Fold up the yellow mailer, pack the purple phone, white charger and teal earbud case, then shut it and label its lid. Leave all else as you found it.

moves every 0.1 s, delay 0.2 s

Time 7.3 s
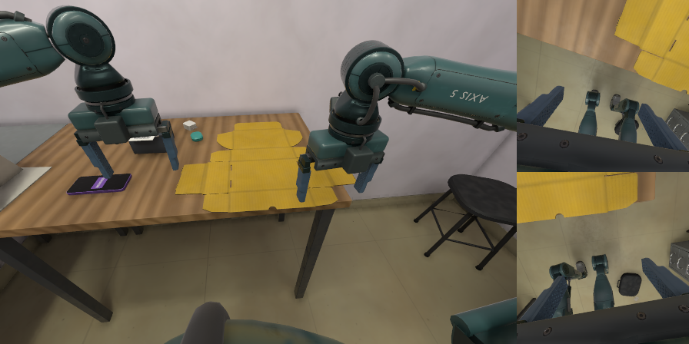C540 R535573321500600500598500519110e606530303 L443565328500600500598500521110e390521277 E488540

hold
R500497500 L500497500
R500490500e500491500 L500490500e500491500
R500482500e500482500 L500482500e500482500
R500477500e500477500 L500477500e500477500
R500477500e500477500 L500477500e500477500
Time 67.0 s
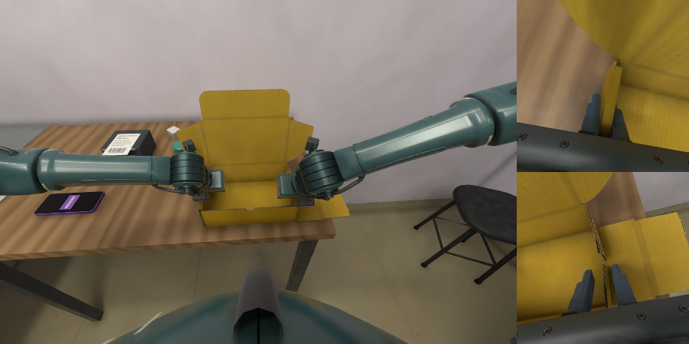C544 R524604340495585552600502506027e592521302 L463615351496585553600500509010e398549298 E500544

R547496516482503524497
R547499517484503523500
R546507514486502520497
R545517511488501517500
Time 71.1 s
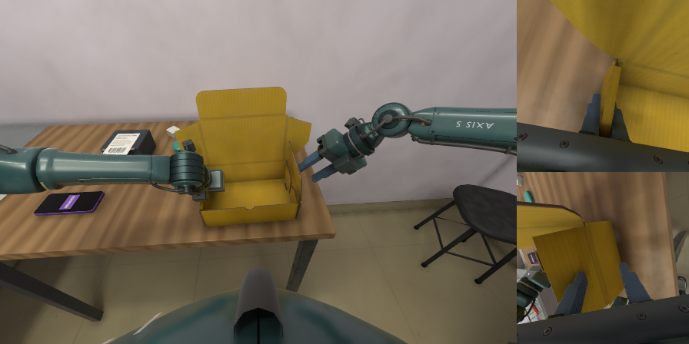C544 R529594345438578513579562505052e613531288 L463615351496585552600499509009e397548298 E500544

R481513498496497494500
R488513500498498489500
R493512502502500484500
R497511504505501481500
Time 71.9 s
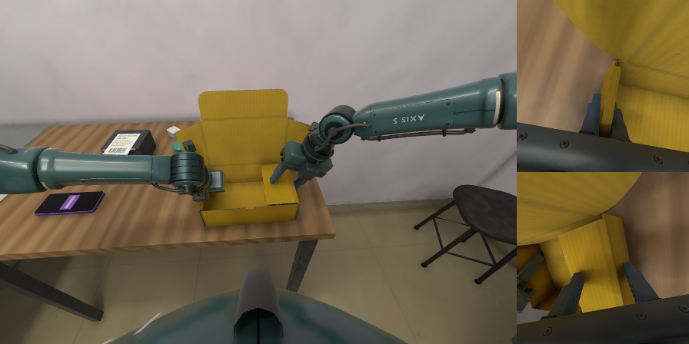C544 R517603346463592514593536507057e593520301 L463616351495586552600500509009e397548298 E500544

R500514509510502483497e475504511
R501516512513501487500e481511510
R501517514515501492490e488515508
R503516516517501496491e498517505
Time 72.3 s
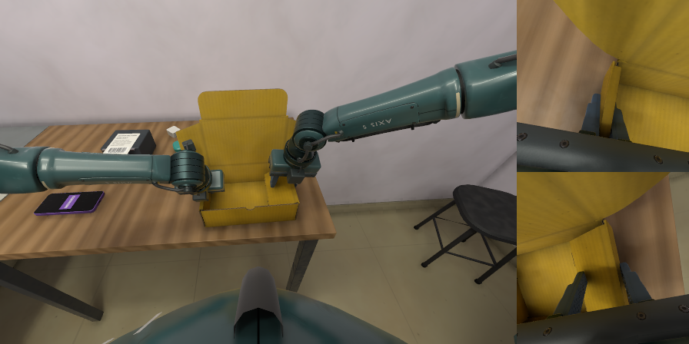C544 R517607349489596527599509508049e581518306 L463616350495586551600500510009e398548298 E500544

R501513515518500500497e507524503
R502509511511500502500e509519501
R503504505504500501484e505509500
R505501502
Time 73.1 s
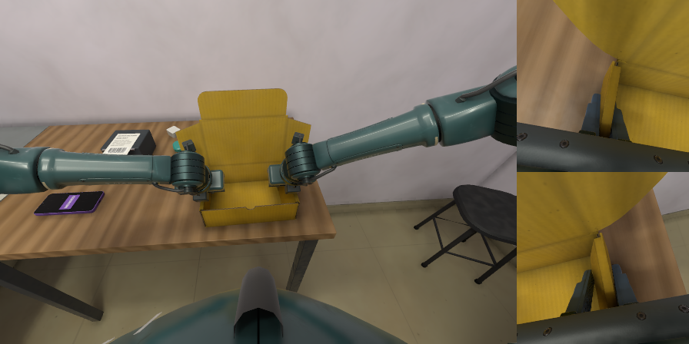C544 R519614356495585553600501508027e582528308 L463616350495586552600500510009e398548298 E500544

R504501501500501498490
R503501502500501498490
R503501501500501498491
R502501501500500498491
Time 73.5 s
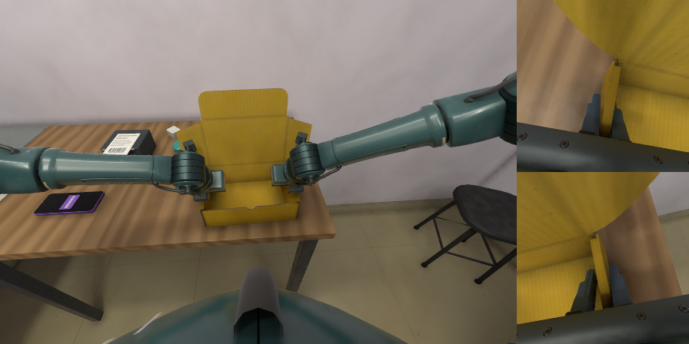C544 R521613356494584553600502508019e584528307 L463616351495585552600500510009e398548299 E500544

R501501501500500498492
R500501500499500498494
R500501500499501499495
R500501500500501500495
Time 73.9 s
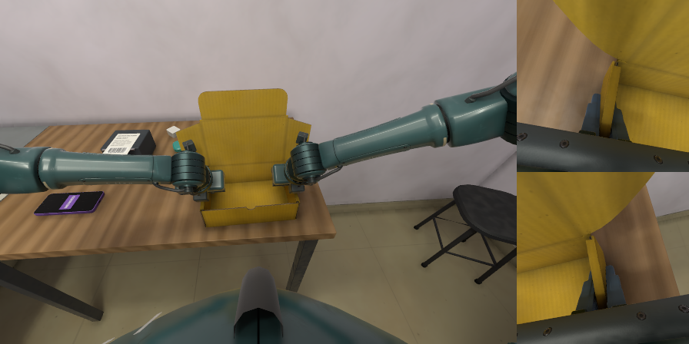C544 R521613357495584553600501508010e584528307 L463616350495586551599500510009e398548299 E500544

R500501500500501500495
R499501501
hold
R499502500500501500507 L500500501502501500507
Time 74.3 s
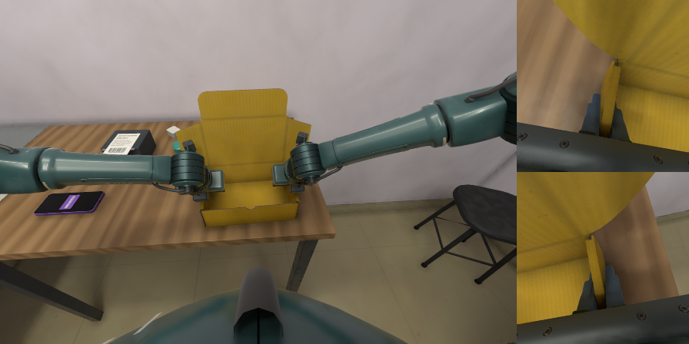C544 R522613357495584554600500508009e584527307 L463616351495585552600500510009e398548298 E500544

R499507500
R499512500
R500516500
R500518499499500500507
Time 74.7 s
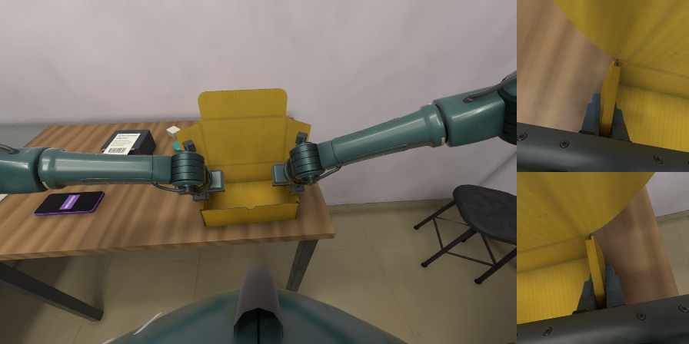C544 R521614357496584553600500508010e583528307 L463616351495586551600500510010e398548299 E500544

R500520499
R500521500
R500516500
R501509500 L501500501
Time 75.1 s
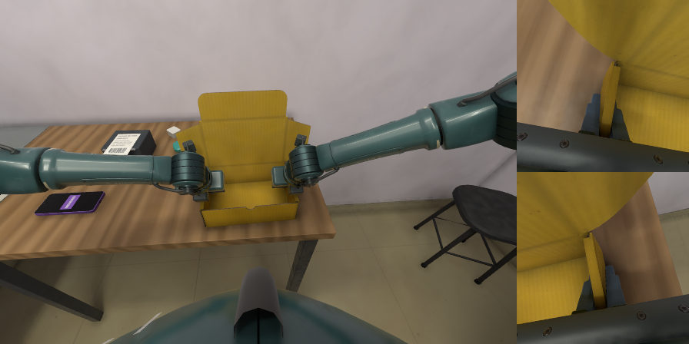C544 R521616357496585552600500508010e583529308 L463616351495585552599500510010e398548299 E500544

R500503501
R500498501502501500510 L501499501501501500510
R500497501502501500504 L501498502501502500504
R499497501502500500515 L500498504501502500518
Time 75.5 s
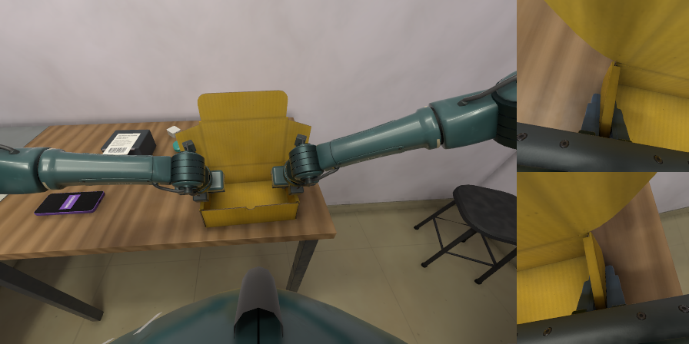C544 R521616356496586551600500508010e583529307 L463616350495585552600500510010e398548298 E500544

L499498504
R500497499 L499495502
R501487492 L500485494
R502475485 L501475486
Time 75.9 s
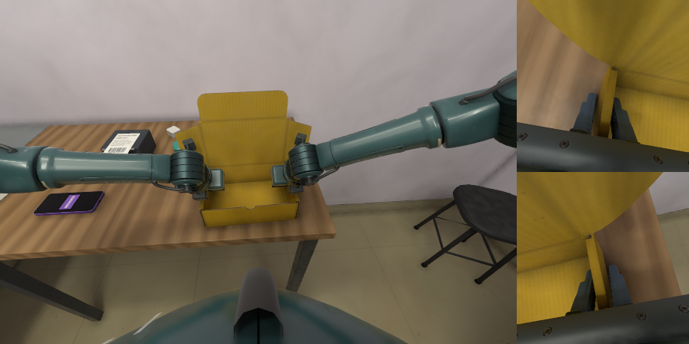C544 R521615357496585553600500507024e583528307 L463615352496585552600500508027e397548298 E500544

R502469481 L501469481
R502469480e509477490 L501468480
R502470480e507478490 L501469481
R502471482e507480490 L502471482
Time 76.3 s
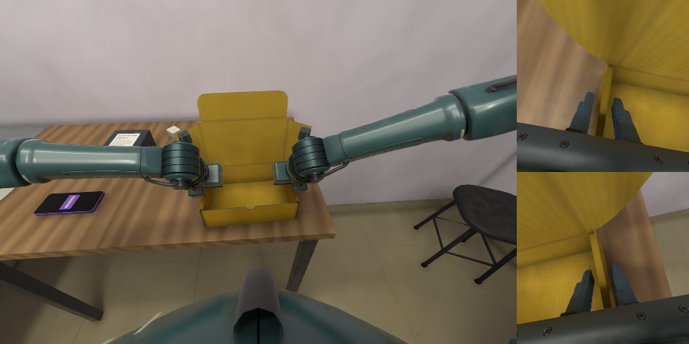C544 R522606351496585553600500507028e587523305 L463606347496585553600500508028e395544297 E500544

R501482489 L501483489
L500495496
hold
hold
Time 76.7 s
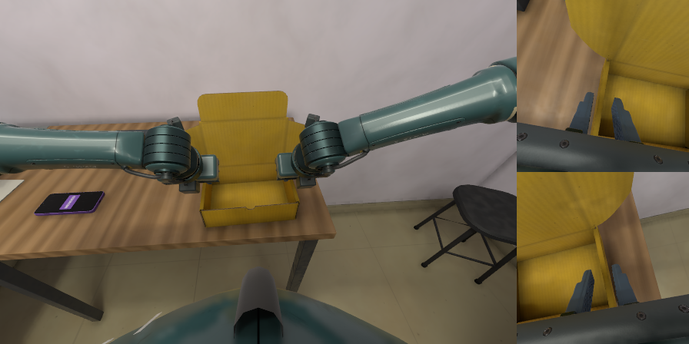C544 R522594344496585553600500508028e590515301 L464594340496585553600500508028e393538296 E500544

R500499500 L500499500
R500495500e500495500 L500495500e500494500
R500487500e500487500 L500487500e500486500
R500479500e500480500 L500480500e500480500
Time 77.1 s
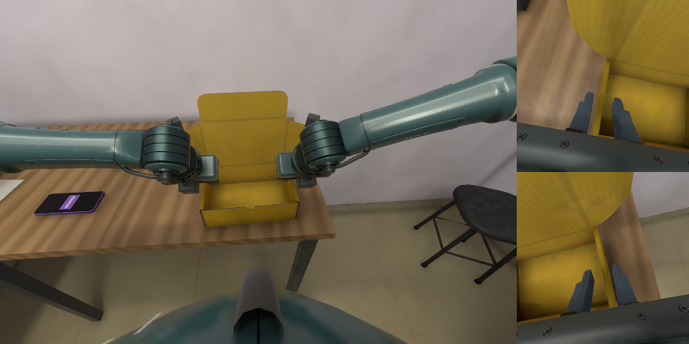C544 R522594344496585553600500508028e590515301 L464594340496585553600500508028e393538296 E500544

R500476500e500476499 L500476500e500477500
R500476500e500477499 L500476500e499477499
R500479500e500480500 L500479500e500479500
R500486500e499484502 L500485500e500483500
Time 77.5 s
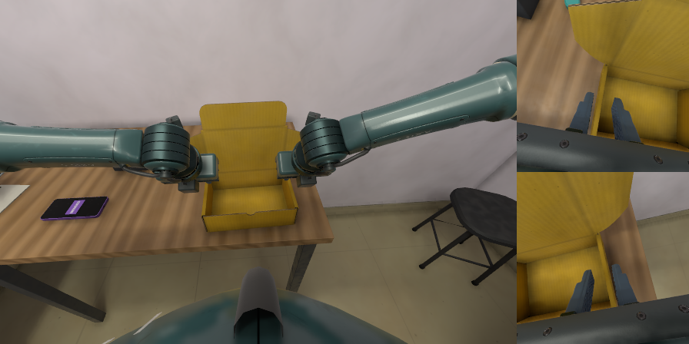C544 R522593344496585553600500508028e590514301 L464594340496585553600500508028e393537296 E500544

R500495500
hold
hold
hold
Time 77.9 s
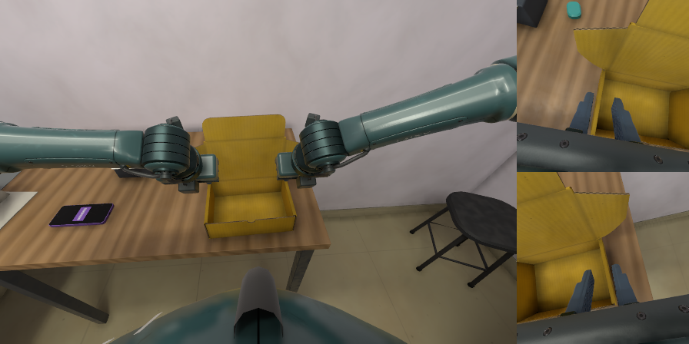C544 R522595344496585553600500508028e590515301 L464594340496585553600500508028e393538296 E500544

hold
L478504501497491499508
L456509501493482499516
L446511500492477498500
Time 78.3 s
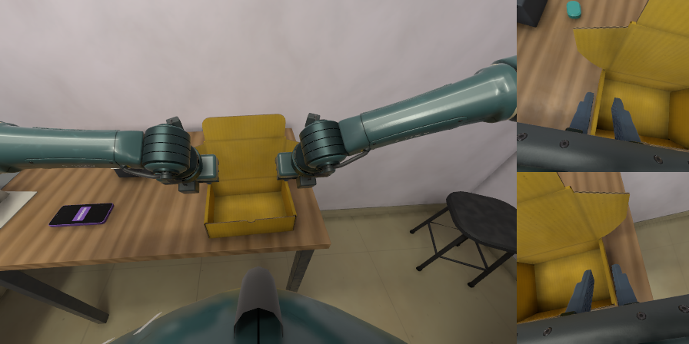C544 R522594344496585553600500508028e590515301 L464594340496585553600500508028e393538296 E500544

L447511500492477498513
L448511500492477497500
L448510500492478496508
L449510500493478496500
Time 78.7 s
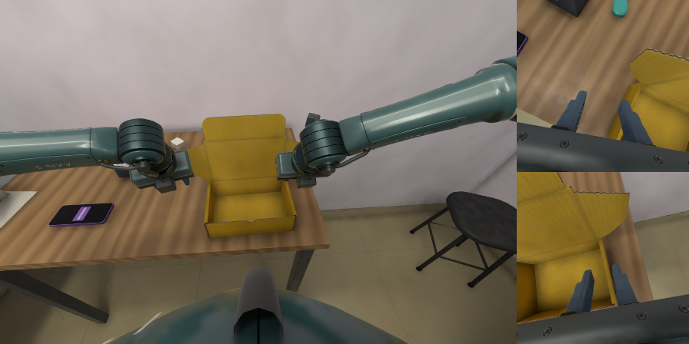C544 R522594344496585553600500508028e590515301 L443599340484590540593500537052e384539287 E500544

L450510501494477495508
L451510501494477495500e488499482
L451510500494478494508
L450510500495478494500
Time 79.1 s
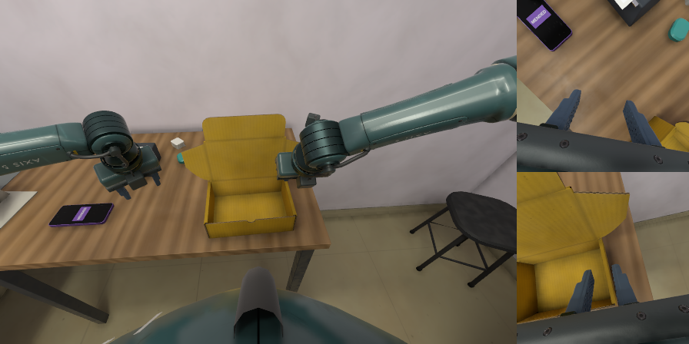C544 R522594344496585553600500508028e590515301 L421603340480595524575499566068e377541277 E500544

L451510501496478494508
L452510501496478493500
L453510501497478492508
L452510501497477492500
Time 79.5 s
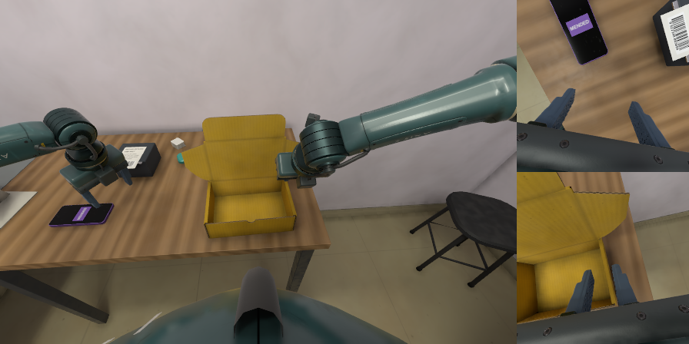C544 R522594344496585553600500508028e590515301 L400608340483598510549500587083e373542270 E500544

L452510502498478493508
L452510503499478493500
L456509502499479493500
L473505501500487495500
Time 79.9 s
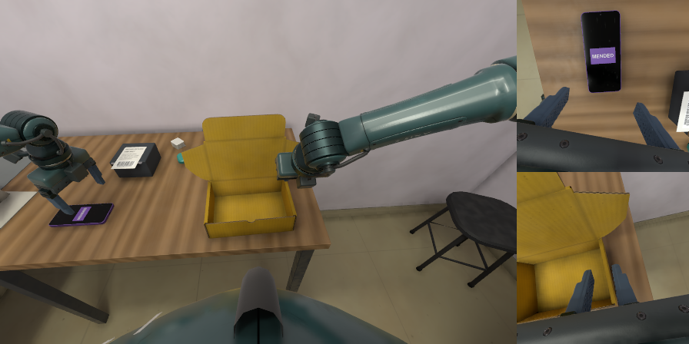C544 R522594344496585553600500508028e590515301 L379612340493600501518500598099e371543267 E500544

L491502501
hold
hold
L500500500
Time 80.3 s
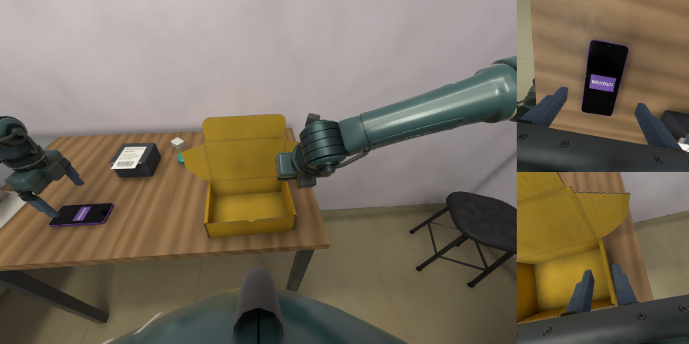C544 R522594344496585553600500508028e590515301 L367615341501600500497500600099e372545267 E500544

hold
L499510500500498500500
L498528501500496500500
L499538501500496500500e505509509
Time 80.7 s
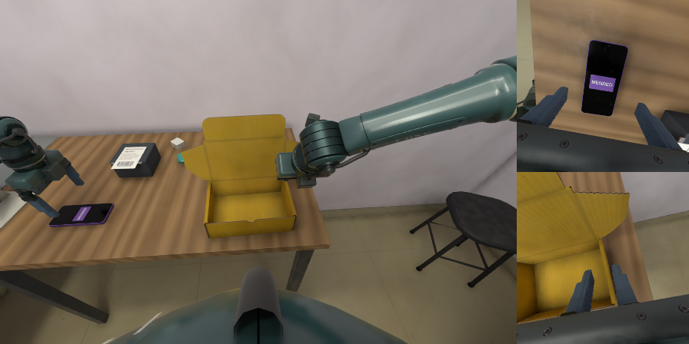C544 R522594344496585553600500508028e590515301 L367615341500600500498500600099e372545268 E500544

L499536501500497500500
L500527500
L500519499
L500510500
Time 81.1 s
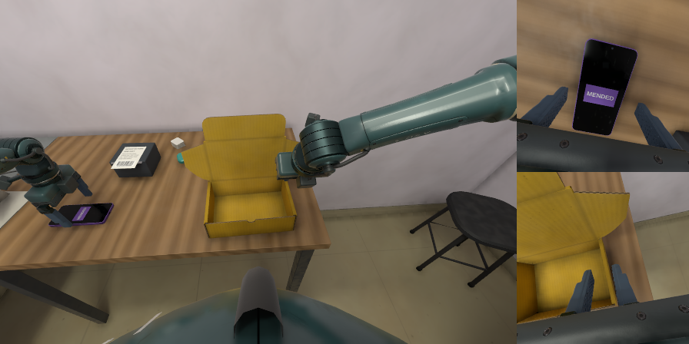C544 R522594344496585553600500508028e590515301 L366629341500600500492500600099e374548271 E500544

L500504500
hold
L500500500500500500460
L500500500500500500460
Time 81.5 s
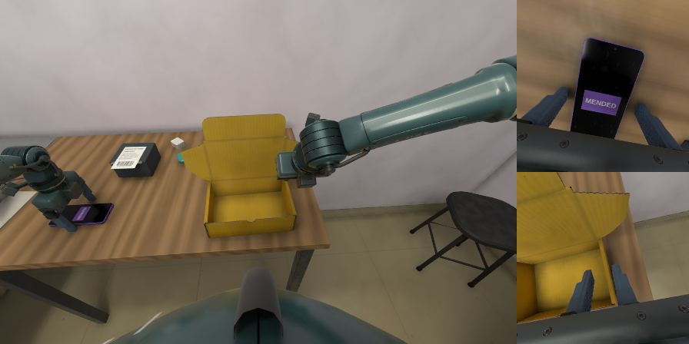C544 R522594344496585553600500508028e590514301 L366633341500600500492500600099e374550272 E500544

L500500500500500500460
L500500500500500500460
L500499500500500500460
L500499501500500500490
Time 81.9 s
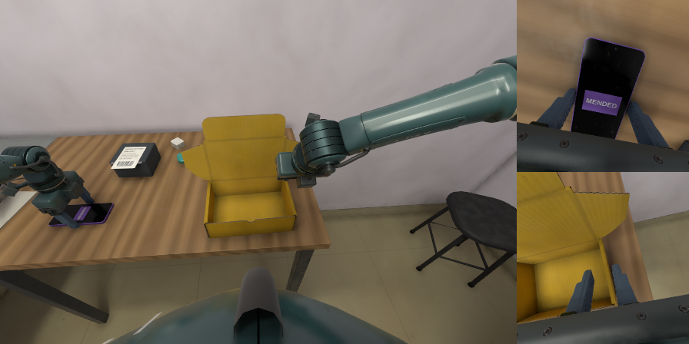C544 R522594344496585553600500508028e590515301 L366633341500600500492500600073e374550272 E500544

L500500501500500500490
L500500500500500500490
hold
hold
hold
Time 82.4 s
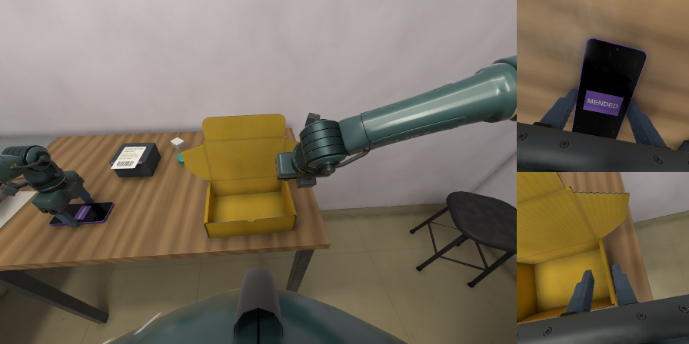C544 R522594344496585553600500508028e590515301 L366633341500600500492500600073e375550272 E500544

hold
R524495494490510500500 L501476500
R547489487480520500500 L505455500
R556485483476523502500 L523457499
R555486482475523504500 L542474497
R553486483475523506500 L552486497
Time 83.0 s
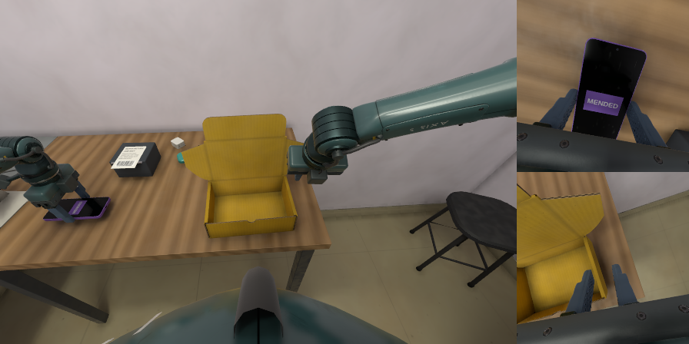C544 R532592341503591541600500493028e596513297 L367624341500600500492500600073e373547270 E500544

R549486483477522508500e530507475 L556491497
R530491489486513505500e518503484 L557493496
R511497496495505502500e505500495 L556493495
L554493495
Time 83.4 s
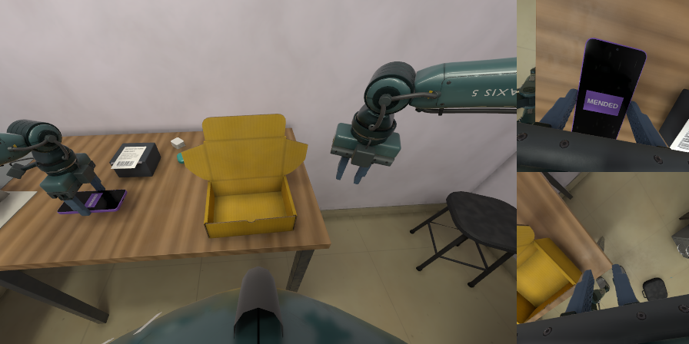C544 R554586334501600505592501461028e610515286 L388616340500600500492500600073e372545268 E500544

L555492495500499500500
L556491496e512496521
L556490497
L556491498
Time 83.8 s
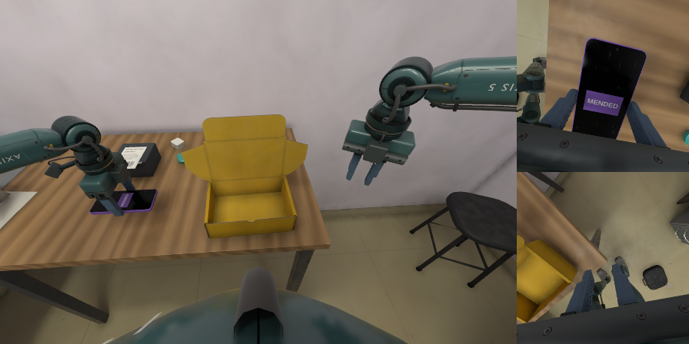C544 R557586333499600500590501457028e612515284 L411614338500600500492500600073e375545274 E500544

L556492498
L556493499500499499500
L556494500
L556496501
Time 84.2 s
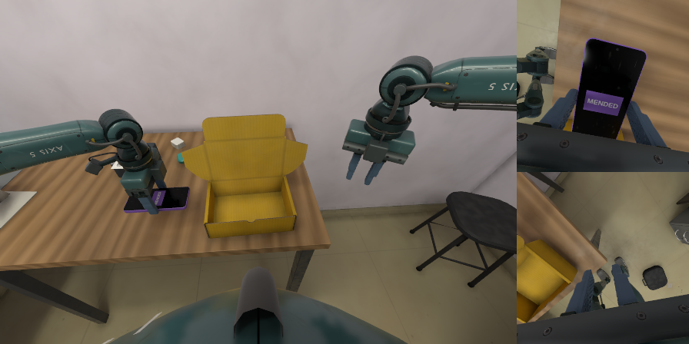C544 R557586333500600501591501457028e612515284 L436610337499600500491500600073e383543285 E500544

L556497501
L556499502e541499529
L556500503500500500500
L556500503
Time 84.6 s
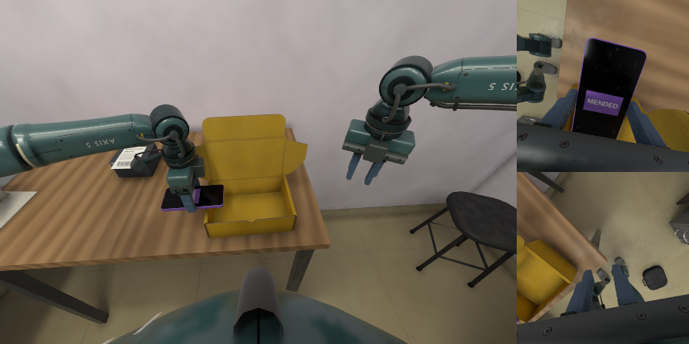C544 R557586333500600501591501458028e612515284 L460608337500600500490500600073e397544298 E500544

L552501502
L532501501
L512500500
hold
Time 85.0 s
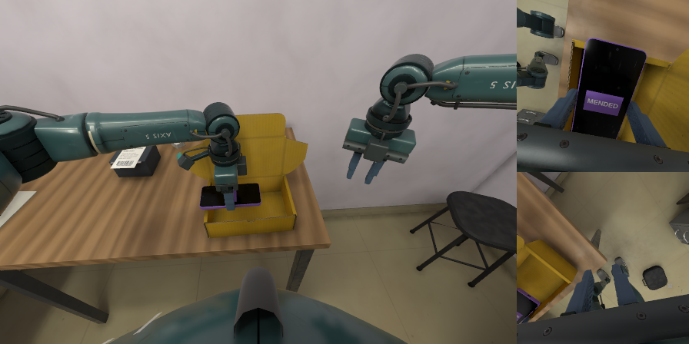C544 R557585333500600501591501458028e611515284 L483608338500600500490500600073e416544308 E500544

hold
hold
hold
L500499500500499500500
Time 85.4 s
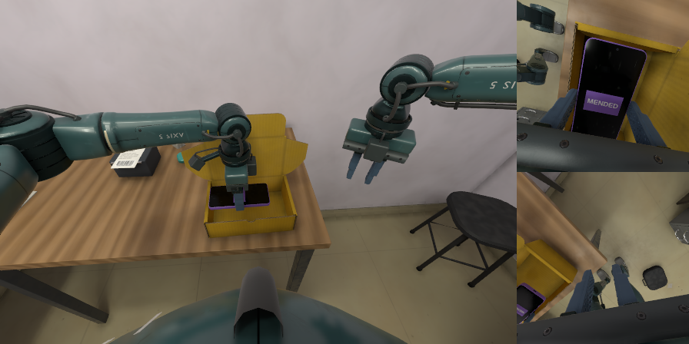C544 R557585333500600501591501458028e612515284 L486608338500600500490500600073e418545309 E500544

R501500500
L500499500500500500500
hold
hold
L500520500
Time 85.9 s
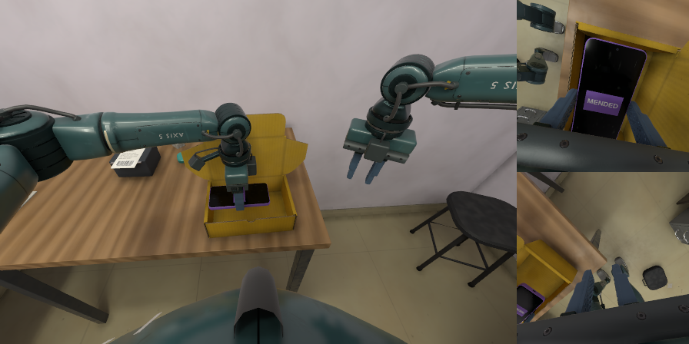C544 R557585333499600501591501458028e612515284 L486608338500600500490500599073e418545309 E500544

L501540500
L500545500
L500537501
L500529500
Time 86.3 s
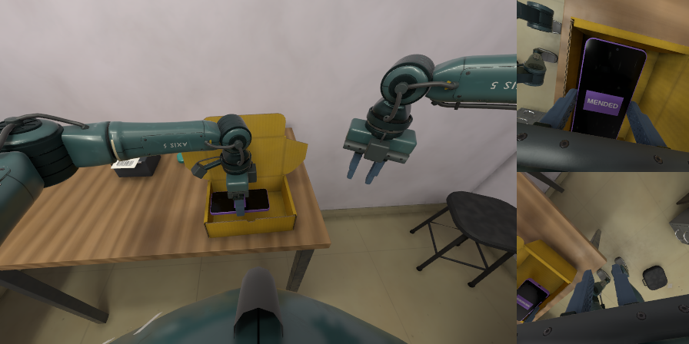C544 R557585333499600501591501457028e612515284 L486617338500600500490500599073e419549309 E500544

L501520499
L500512500
L500507500500500500510
L500504500500500500505
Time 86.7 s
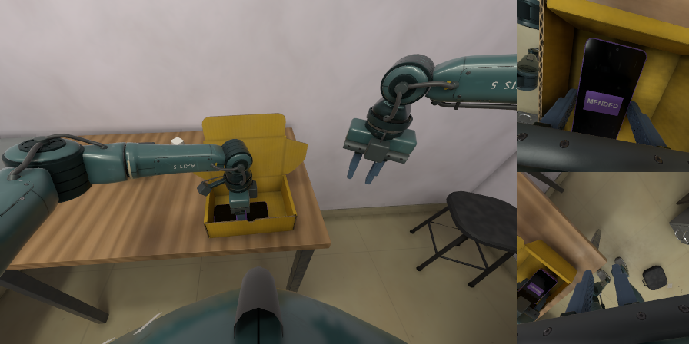C544 R557585333499600501591501458028e612515284 L486630338500600500490500599073e421556308 E500544

hold
hold
hold
hold
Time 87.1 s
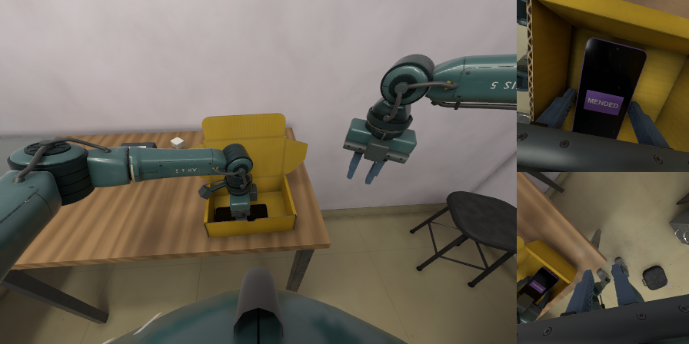C544 R557585333499600501591501458028e612515284 L487632338500600500490500599078e421557308 E500544

L499478500
L499456500
L500445500
L497450499
L480464499499501501500
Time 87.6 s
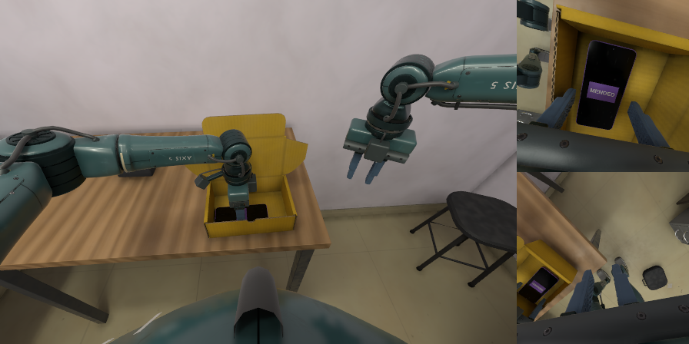C544 R557585333499600501591501458028e612515284 L486620339500600500490500599078e420552309 E500544

L462479498499502502500
L451491497500502502500
L448498496500502502497e461494480
L447502497500502502500e461494477
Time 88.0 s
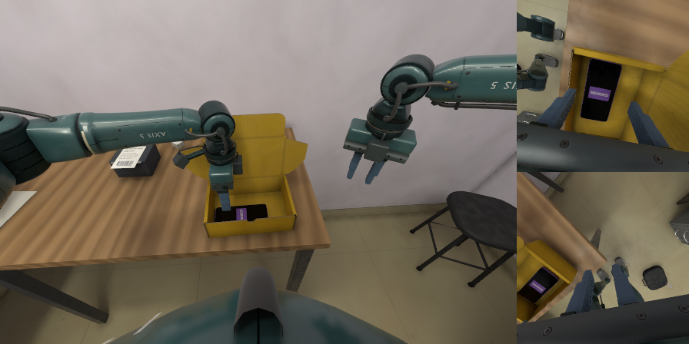C544 R557585333499600501591501458028e612515284 L476606338498600500492500600078e412544307 E500544

L447504498500502502500
R500501500 L446504499499502502500
L447502502499502502500
L447502505500501503500
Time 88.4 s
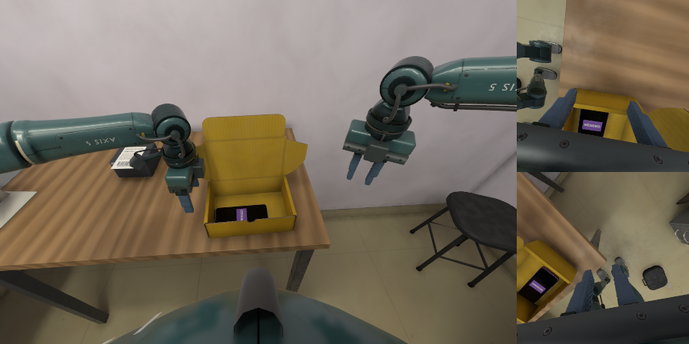C544 R557586333499600501591501457028e612515284 L453608337496600500495499600075e395543297 E500544

L449502509500501503497
L450502513500502502500
L451502518500502502500
L451503521500501503500
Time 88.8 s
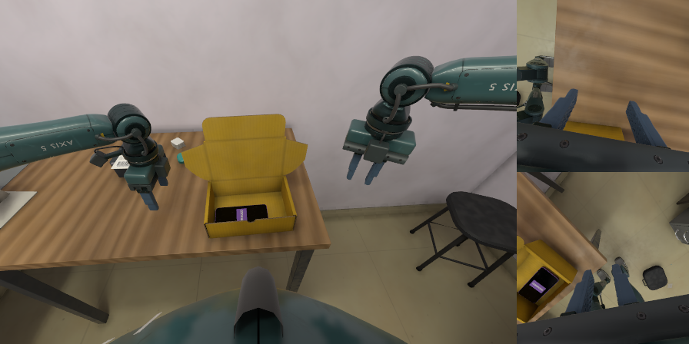C544 R557586333499600501591501458028e612515284 L431608339493600500497500600072e384542287 E500544

L455504521500500503500e498497498
L472503513
L491501506
hold
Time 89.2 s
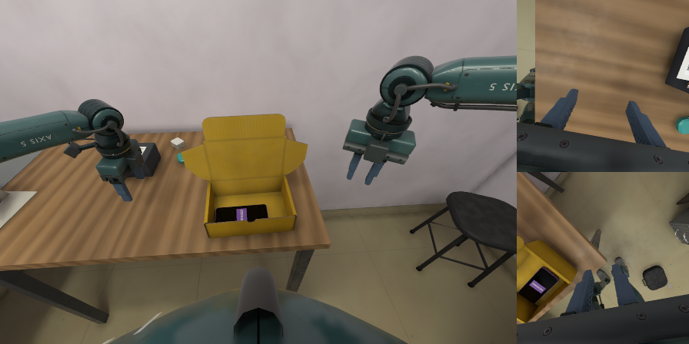C544 R557586333500600501591501458028e612515284 L411610347490599500498500600072e381542283 E500544

L501500500
hold
B500502497
B499506493
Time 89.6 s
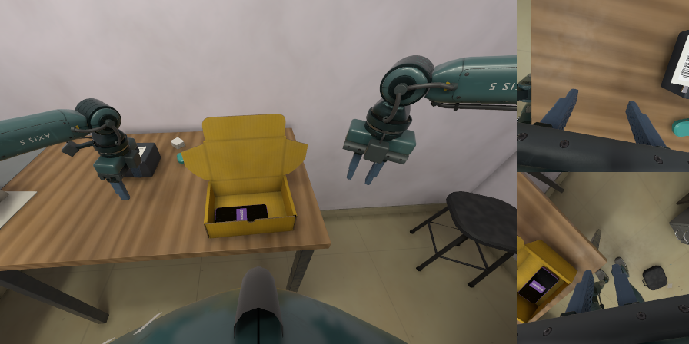C544 R557586333499600501591501458028e612515284 L410610348490599500498500600072e381542283 E500544

B499510487
B498514481
B498518476
B498522472
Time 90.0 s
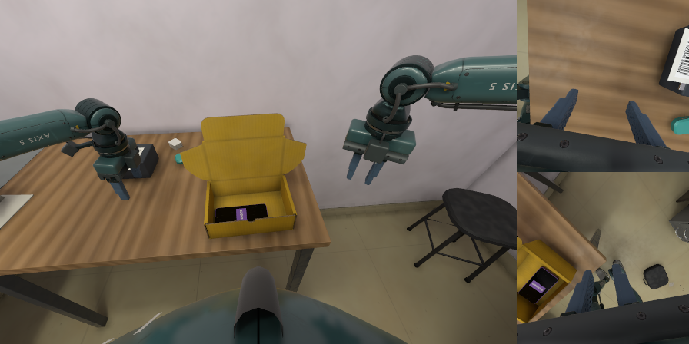C544 R557586333499600501591501458028e612515285 L410610348489599500498500600072e381542282 E500544

B498525467
B497529462
B497531459
B497533456
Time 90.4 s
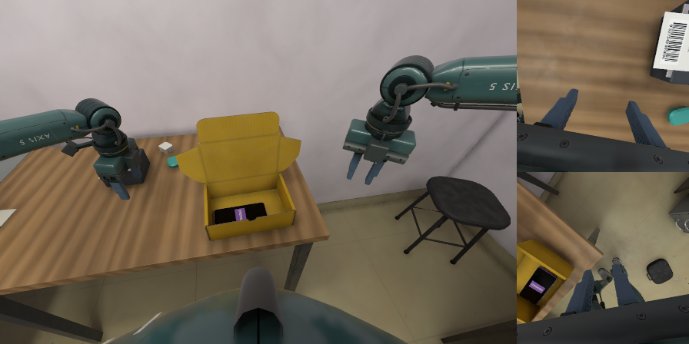C544 R557586333499600501591501458028e612515286 L410610348489599500498500600072e382542282 E500544

B497535453
B496537452
B496538450
B497538449
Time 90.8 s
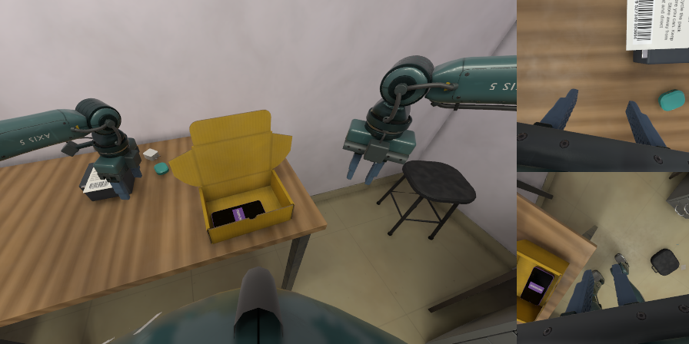C544 R557586333499600501591501458028e612515286 L410610348489599500498500600072e382542281 E500544

B497539448
B497539448
B497539450
B497537452
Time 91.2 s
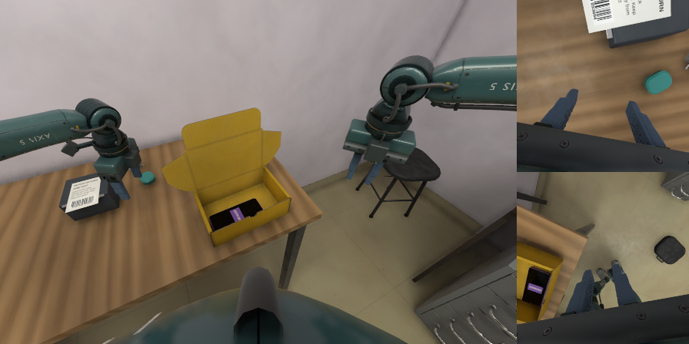C544 R557586333499600501591501458028e612515286 L410610348489599500498500600072e382542281 E500544

B497535453
B497533455
B497531459
B497529463
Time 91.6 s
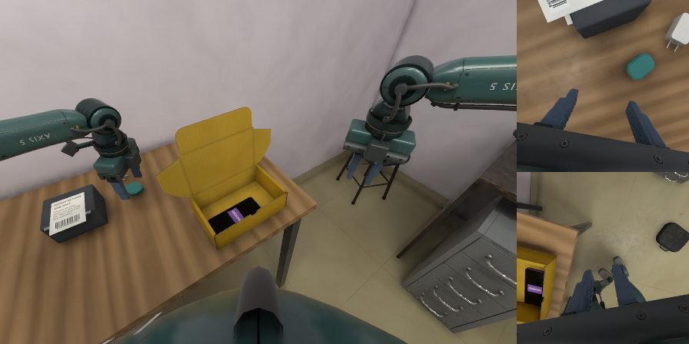C544 R557586333499600501591501458028e613515286 L410610348490599500498500600072e382542281 E500544

B497525467
B497521471
B498518476
B499514481
